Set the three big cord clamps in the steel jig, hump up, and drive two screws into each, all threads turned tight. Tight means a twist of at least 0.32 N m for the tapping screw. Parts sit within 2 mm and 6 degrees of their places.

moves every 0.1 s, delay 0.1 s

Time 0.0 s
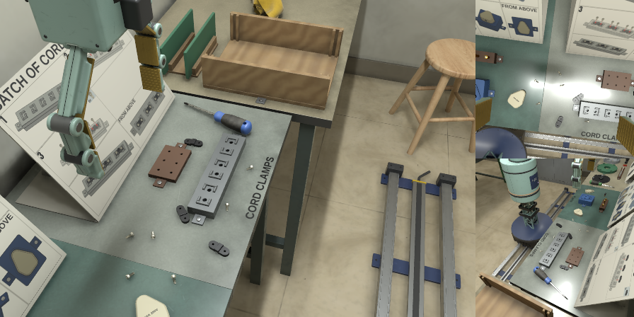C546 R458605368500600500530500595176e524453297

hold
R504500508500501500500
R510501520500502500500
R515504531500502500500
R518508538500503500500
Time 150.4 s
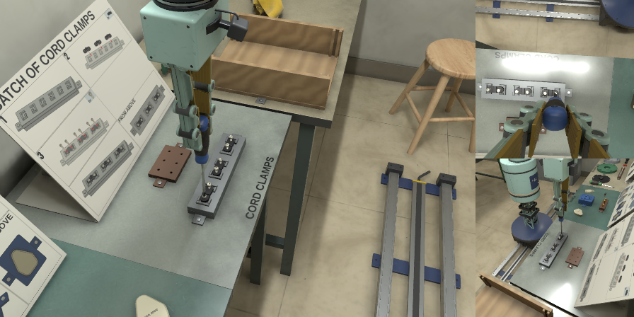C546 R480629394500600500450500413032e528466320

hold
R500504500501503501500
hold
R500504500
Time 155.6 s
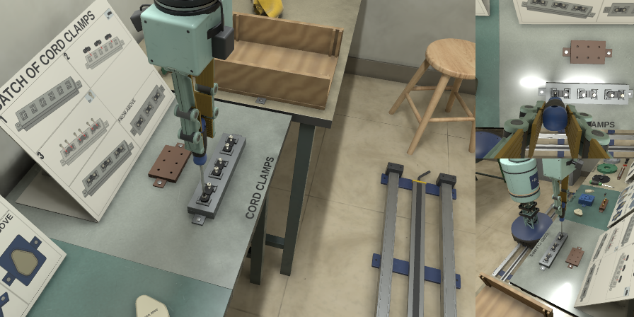C546 R481629393500600500554500584032e528465319

R498505499500541500500
R498505500500542500500
R499505500500542500500
R499505500500541501500
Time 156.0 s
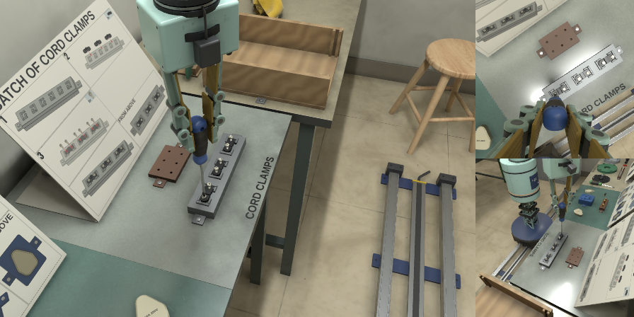C546 R480629393501600501592499538032e528465319

R499505500500541501500
R499505500500541500500
R498505501500542500500
R499505501500542501500
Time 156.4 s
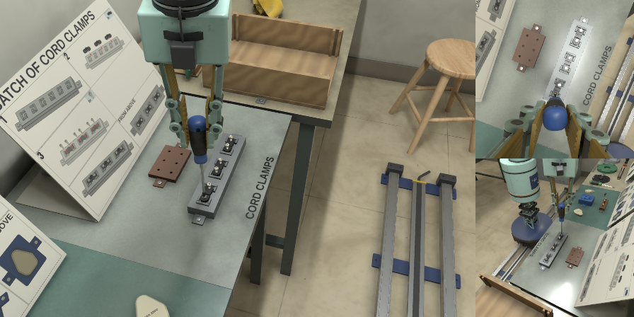C546 R480629393501600500598499479032e527465319

R499505501500541501500
R499505501500541501500
R499505501500541501500
R500505501500541501500
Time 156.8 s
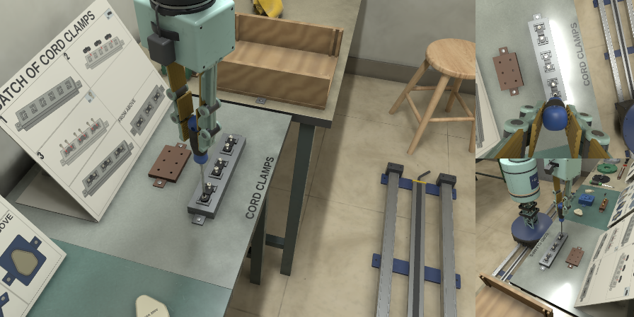C546 R480629393501600500568499427032e527466320

R500505501500542501500
R500505501500542501500
R501505501501541501500
R501505501501541501500
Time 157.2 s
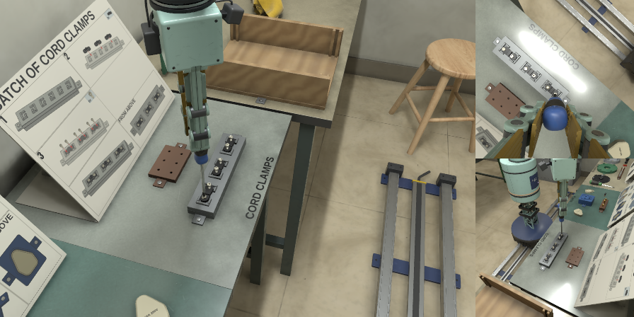C546 R480629394501600500521500402032e527466320

R501505502500542501500
R501505502500542501500
R501505501501541501500
R500505500501532500500
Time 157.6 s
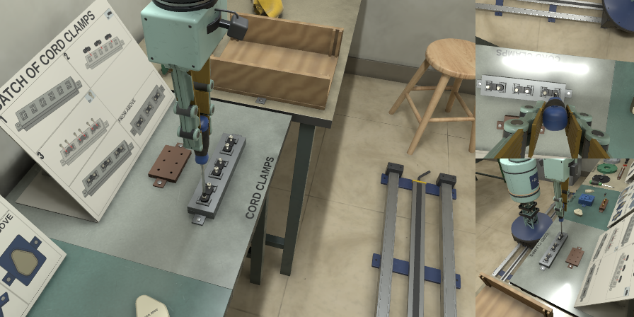C546 R480629394500600499461499408032e528466321

R500505500501516500500
hold
R500505500501502501500
hold
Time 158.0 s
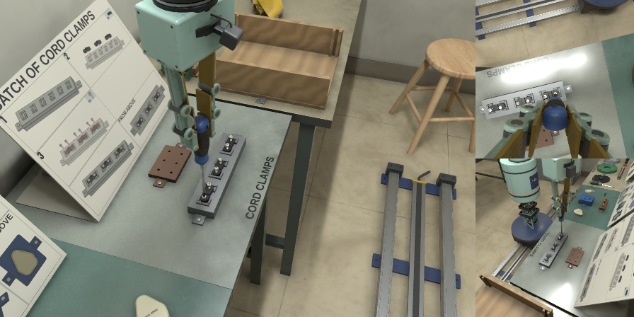C546 R480629394500600500437500422032e528466320

R500501500500499500500
R500496499500493500500
R500493498501482500500
R500494499501469500500
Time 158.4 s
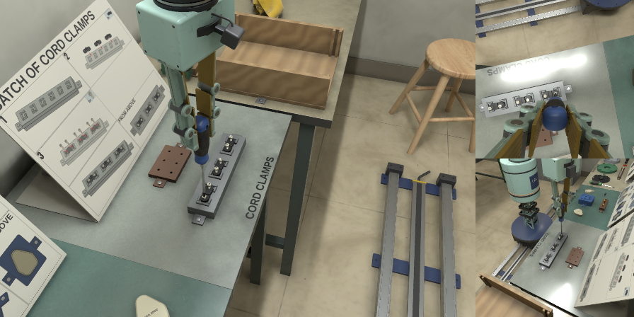C546 R480628394500600500444500417032e528465319

R499499499500462500500
R499501500499460500500
R499500499499460500500
R500499499500460500500
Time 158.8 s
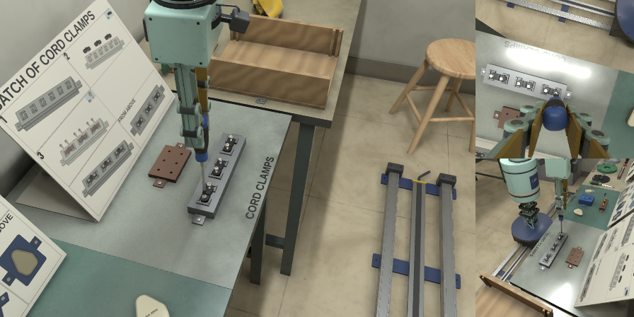C546 R480627394500600500499500400032e528465319

R500500499500460500500
R500500499500461500500
R500500499500461500500
R500499498500460500500
